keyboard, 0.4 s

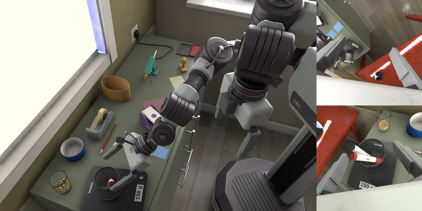R -147 723 349, -74 62 -27, -34 0 94, 104. L 171 460 320, 0 100 0, 26 0 -96, 104. Camera 871, 1 75 66, 100 -1 0

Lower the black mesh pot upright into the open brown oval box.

R> a19 f31 s7
